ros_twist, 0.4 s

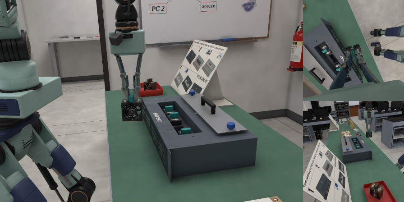R 465 -94 106, 0 -1 -100, -99 -13 0, 13. Camera 657 -832 332, -17 93 -32, 99 16 -4

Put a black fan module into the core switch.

twist: {linear: {x: 0.122, y: 0.055, z: 0.023}, angular: {x: 0.00, y: -0.03, z: -1.22}}
gripper: {position: 0.000}
